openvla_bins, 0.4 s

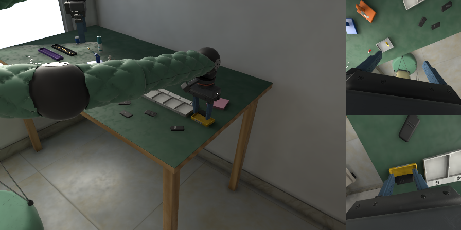R 109 -8 997, -2 82 57, -74 -39 55, 48. L -337 -306 1002, -2 82 57, 22 56 -80, 110. Camera 1358, 2 -82 -57

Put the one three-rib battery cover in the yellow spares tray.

128 128 128 129 128 130 103 128 128 128 128 128 128 255
